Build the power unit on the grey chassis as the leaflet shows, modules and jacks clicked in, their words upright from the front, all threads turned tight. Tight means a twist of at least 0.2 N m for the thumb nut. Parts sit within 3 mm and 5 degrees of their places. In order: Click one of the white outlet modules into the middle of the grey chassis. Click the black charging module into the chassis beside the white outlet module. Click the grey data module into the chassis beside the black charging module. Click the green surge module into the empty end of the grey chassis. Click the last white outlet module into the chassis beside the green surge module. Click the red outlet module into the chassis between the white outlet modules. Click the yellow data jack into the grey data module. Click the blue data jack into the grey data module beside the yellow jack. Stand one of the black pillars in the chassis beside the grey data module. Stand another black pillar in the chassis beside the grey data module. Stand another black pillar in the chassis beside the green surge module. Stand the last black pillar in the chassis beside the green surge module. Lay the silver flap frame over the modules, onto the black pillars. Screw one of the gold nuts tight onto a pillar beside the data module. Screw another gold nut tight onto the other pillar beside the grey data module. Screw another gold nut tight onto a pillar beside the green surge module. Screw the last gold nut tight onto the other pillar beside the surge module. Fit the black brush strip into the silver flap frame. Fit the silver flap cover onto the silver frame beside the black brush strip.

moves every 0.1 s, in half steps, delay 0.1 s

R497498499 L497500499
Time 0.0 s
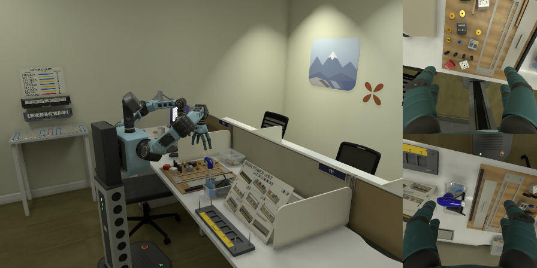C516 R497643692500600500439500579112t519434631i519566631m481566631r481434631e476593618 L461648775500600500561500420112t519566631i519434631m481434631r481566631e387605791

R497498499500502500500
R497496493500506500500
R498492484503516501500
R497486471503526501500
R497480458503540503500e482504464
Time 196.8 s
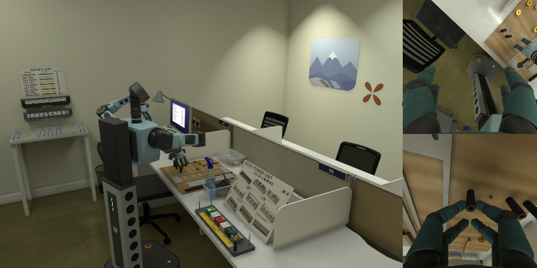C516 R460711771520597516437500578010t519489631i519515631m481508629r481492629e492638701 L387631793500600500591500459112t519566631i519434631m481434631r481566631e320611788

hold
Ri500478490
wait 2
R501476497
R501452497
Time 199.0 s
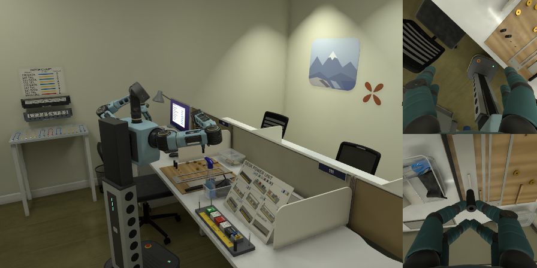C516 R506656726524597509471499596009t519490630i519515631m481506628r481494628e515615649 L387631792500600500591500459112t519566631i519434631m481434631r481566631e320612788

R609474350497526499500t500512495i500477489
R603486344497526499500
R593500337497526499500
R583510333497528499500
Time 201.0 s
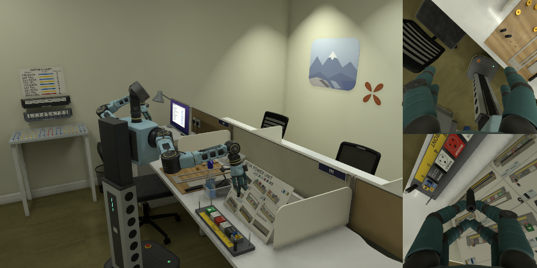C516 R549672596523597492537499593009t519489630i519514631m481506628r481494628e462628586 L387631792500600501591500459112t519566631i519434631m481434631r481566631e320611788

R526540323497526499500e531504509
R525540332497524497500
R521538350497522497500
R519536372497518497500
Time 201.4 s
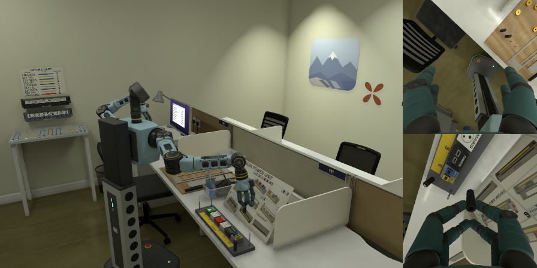C516 R553679569521597489549499587009t519489630i519514631m481506628r481494628e466629587 L387631792500600501591500459112t519566631i519434631m481434631r481566631e320611788

R512534403
R508532432496508500500
R504522460496504500500
hold
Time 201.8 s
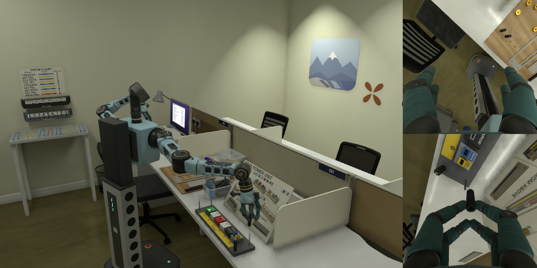C516 R556685552521597487556499583009t519489630i519514631m481506628r481494628e475630590 L388631792500600501591500459112t519566631i519434631m481434631r481566631e320611788

hold
hold
hold
hold
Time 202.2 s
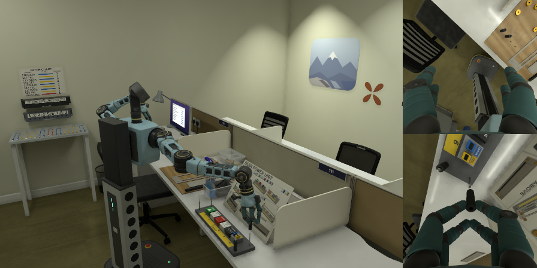C516 R556686549521597486556500583009t519489630i519514631m481506628r481494628e476630591 L387631792500600501591500459112t519566631i519434631m481434631r481566631e320611788

hold
hold
R497500503
hold
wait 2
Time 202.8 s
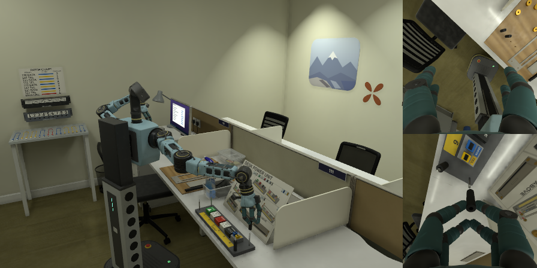C516 R556687549521597485556500583009t519489630i519514631m481506628r481494628e476630591 L387631792500600501591501459112t519566631i519434631m481434631r481566631e320611788

hold
R496506500
R496516500501500497500
R493522498503500497500
R493522498
R495520498
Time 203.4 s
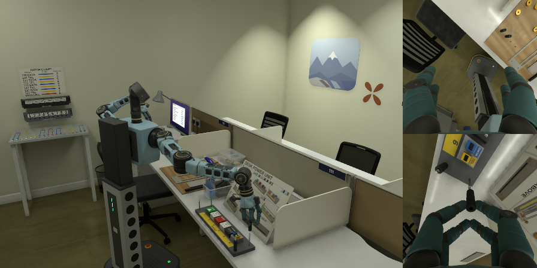C516 R556689549522597486556499583009t519489630i519514631m481506628r481494628e475631591 L388631792500600501591501459112t519566631i519434631m481434631r481566631e320611788

R496516500
R498514501
R498514501
R498518501
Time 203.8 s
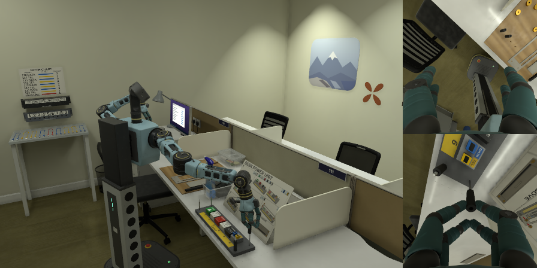C516 R556692549522597487556498583009t519489630i519514631m481506628r481494628e475632591 L387631792500600501591501459112t519566631i519434631m481434631r481566631e320611788

R498526501
R498536501
R498546501
R498552501
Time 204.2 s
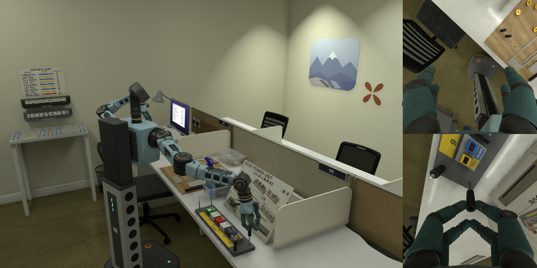C516 R556696549522597487556498583009t519489630i519514631m481506628r481494628e476633591 L387631792500600501591500459112t519566631i519434631m481434631r481566631e320611788

R498552501
R498546501
R498538501
R498528501
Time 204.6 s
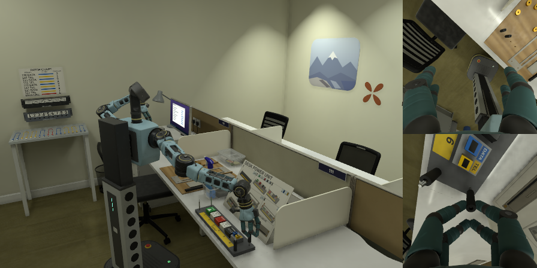C516 R556704549522597487556498583009t519489630i519514631m481506628r481494628e477636592 L388631792500600501591500459112t519566631i519434631m481434631r481566631e320611788

R498520501
R498512501
hold
hold
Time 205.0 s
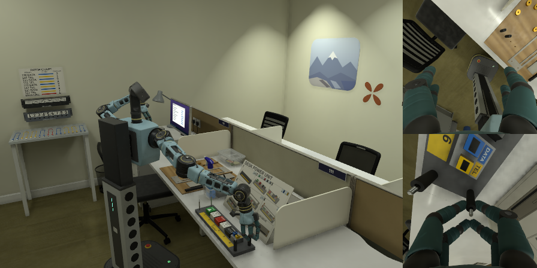C516 R556708549522597487556498583009t519489630i519514631m481506628r481494628e479637594 L388631792500600501591500459112t519566631i519434631m481434631r481566631e320611788

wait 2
Rt500506498i500488495m500494497r500506497
Rt501500500i500501500m500499500r500499500
Rt500498500i500502500m500502500r500498500
Rt500496500i500504500m500504500r500496500
Rt499492500i500507500m500509501r500492501
Rt499492500m500510502r500490502
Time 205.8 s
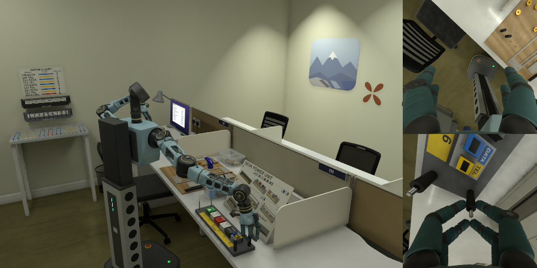C516 R556708549522597487556498583014t519487631i519517631m481508628r481492628e479638594 L387631792500600501591501459112t519566631i519434631m481434631r481566631e320611788

Rt500495500i500502500m500509502r500491502
Rt500498500m500507502r500494502
Rr500496501
hold
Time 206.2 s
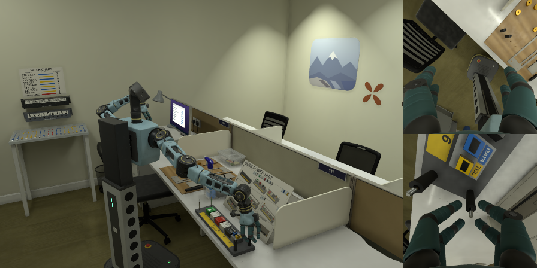C516 R556708549522597487556498583026t519480631i519522631m481518630r481482630e479638594 L387631792500600501591501459112t519566631i519434631m481434631r481566631e320611788

hold
Rm500501500
R498494501
R498484501
R498470501
R496458500
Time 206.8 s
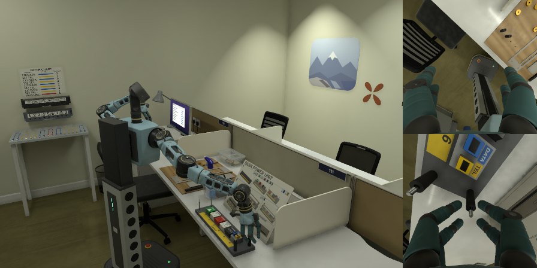C516 R556708549522597487556498583025t519479631i519521631m481520631r481480631e479637594 L388631792500600501591501459112t519566631i519434631m481434631r481566631e320611788

R497452499
R497452499
R498460501
hold
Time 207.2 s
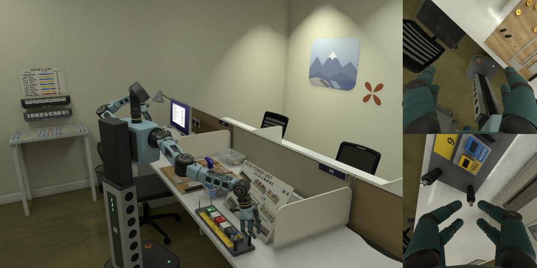C516 R556701549522597487556498583025t519479631i519521631m481520631r481480631e477635592 L387631792500600501591501459112t519566631i519434631m481434631r481566631e320611788

hold
hold
hold
R498480501m500501500r500499500
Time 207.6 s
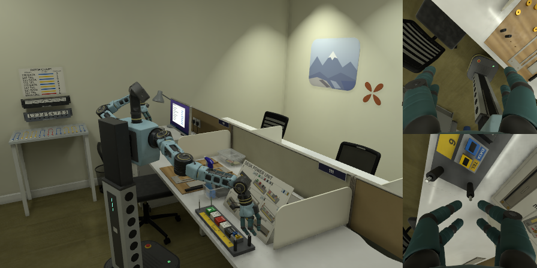C516 R556698549522597487556498583025t519479631i519521631m481520631r481480631e476634591 L387631792500600501591501459112t519566631i519434631m481434631r481566631e320611788

R498464501
R498450501
R498450501
R498464501
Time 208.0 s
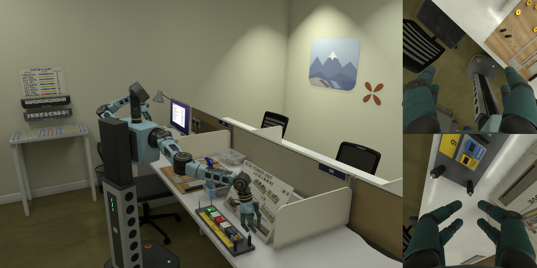C516 R556694549522597487556498583025t519479631i519521631m481521631r481479631e475632591 L388631792500600501591501459112t519566631i519434631m481434631r481566631e320611788

hold
hold
hold
hold
B500504498
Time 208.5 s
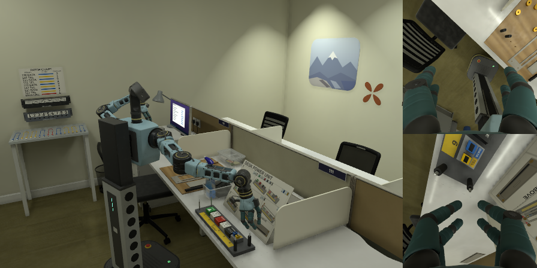C516 R556690549522597487556498583025t519479631i519521631m481521631r481479631e475631590 L388631792500600501591501459112t519566631i519434631m481434631r481566631e320611788

B499515491
B497530480
R491490504499500498500 B496544471
B496555465
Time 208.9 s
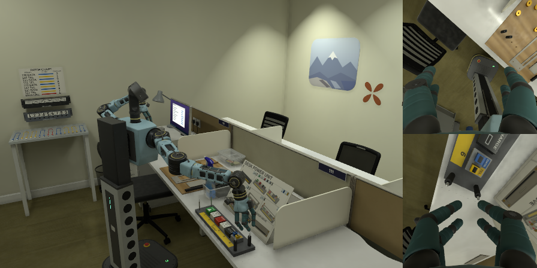C516 R545691548521597486559499580025t519479631i519521631m481521631r481479631e468631592 L387631796499600501590501456112t519566631i519434631m481434631r481566631e318611793

B496560462
R499498503 B496559462
B496552466
B497541473
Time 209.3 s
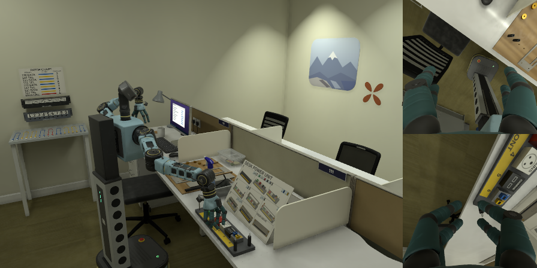C516 R511689549521596483567498574025t519479631i519521631m481521631r481479631e440631599 L379631813500600500585500447112t519566631i519434631m481434631r481566631e312611815

B498526483
hold
hold
hold
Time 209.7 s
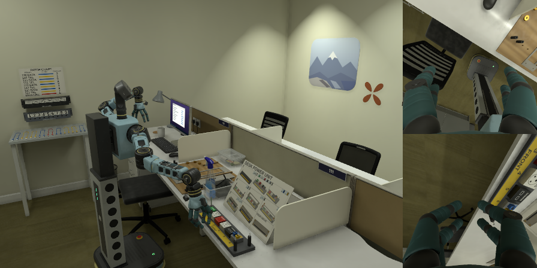C516 R499689550520596482570498571025t519479631i519521631m481521631r481479631e427631605 L377631820500600500583500444112t519566631i519434631m481434631r481566631e311611827

hold
hold
hold
hold
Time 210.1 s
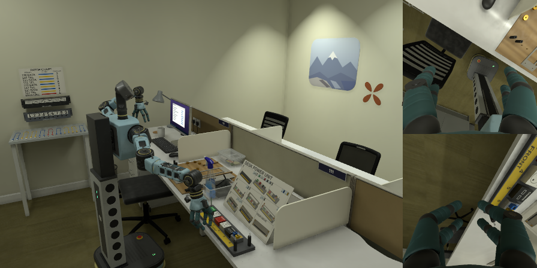C516 R500690549520596483570498571025t519479631i519521631m481521631r481479631e427631604 L378631819500600501583501444112t519566631i519434631m481434631r481566631e311611827

hold
R498492518500498500500
R495480543500494500500
R489462577500488500500
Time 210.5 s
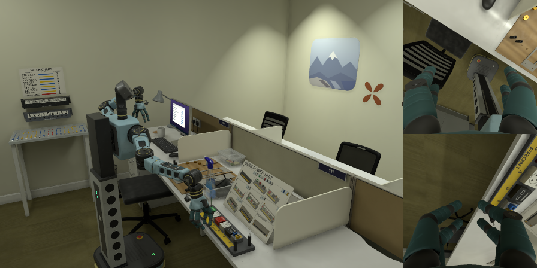C516 R500690550520596483570498571025t519479631i519521631m481521631r481479631e427631604 L378631819500600501583501444112t519566631i519434631m481434631r481566631e311611827

R486448602500482500500
R483436629500474500500
R482430648500470500500
R480424660503468501500e435492497
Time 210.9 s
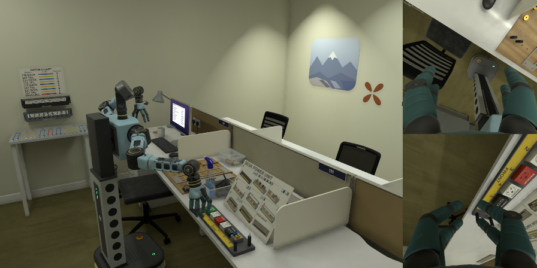C516 R498682566522596484563499578025t519479631i519521631m481521631r481479631e417629603 L378631819500600501583501444112t519566631i519434631m481434631r481566631e311611827

R480422664503466501500
R481422666503466501500
R481422666501466502500
R482422668503466501500e500492500
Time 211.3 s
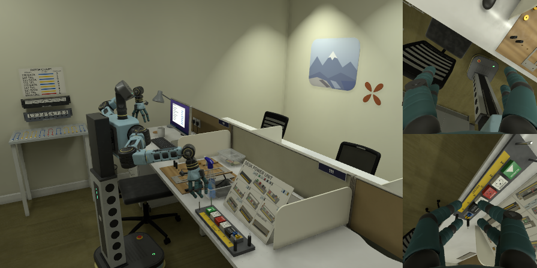C516 R496670591524596488549499587025t519479631i519521631m481521631r481479631e407628602 L378631819500600501583501444112t519566631i519434631m481434631r481566631e311611827

R482422668503466501500e517494500
R482422668503464503500e532498498
R481422666501464502500
R482424668501464502500
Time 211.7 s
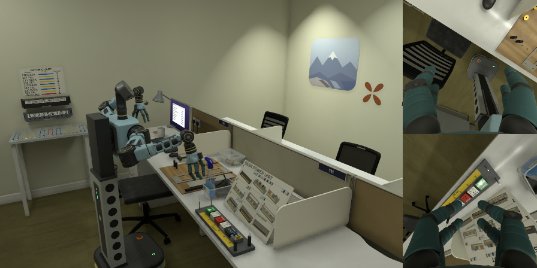C516 R494658617526596492532499595025t519479631i519521631m481521631r481479631e408626602 L378631819500600501583501444112t519566631i519434631m481434631r481566631e311611827

R484428669501466502500
R486436673503466501500e592468510 Le500498500
R486446675503466501500
R490460678503466501500
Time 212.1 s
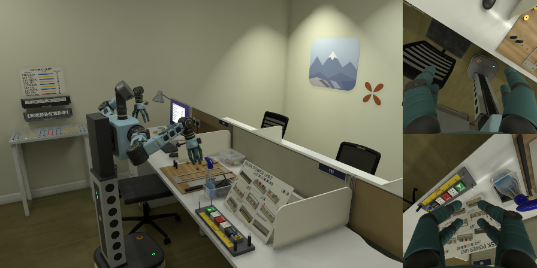C516 R492647643527596496515500599025t519479631i519521631m481521631r481479631e419624602 L378631819500600501583501444112t519566631i519434631m481434631r481566631e311611827

R491476682503464501500
R489494682503464501500
R483510683503466501500
R471528681503466501500
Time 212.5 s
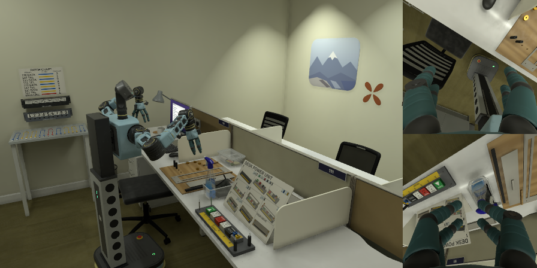C516 R491644671527596501497500600025t519479631i519521631m481521631r481479631e438619608 L378631819500600501583501444112t519566631i519434631m481434631r481566631e311611827

R461542676503466501500
R448554670503464501500
R441562664503464501500e600514607 Le500500500
R436568660503464501500e591516619
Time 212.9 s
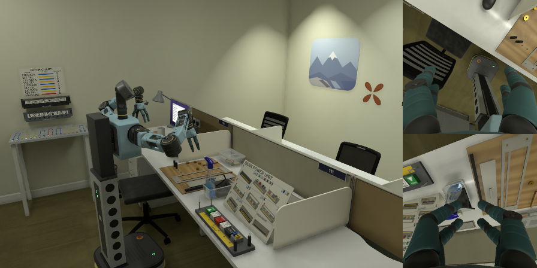C516 R486650698525597505479500598025t519479631i519521631m481521631r481479631e458620621 L378631819500600501583501444112t519566631i519434631m481434631r481566631e311611827

R432570657502466499500e584518628
R432572657502466499500
R432572657502466499500
R432572657503464501500
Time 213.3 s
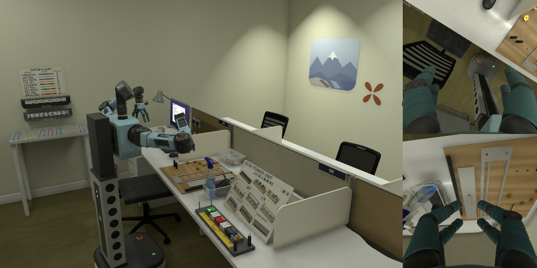C516 R476661722524597509462501592025t519479631i519521631m481521631r481479631e473623640 L378631819500600501583501444112t519566631i519434631m481434631r481566631e311611827

R432572657503464501500
R430574658503466501500
R430574658502466499500e501532658
R432574657504466499500e486532653
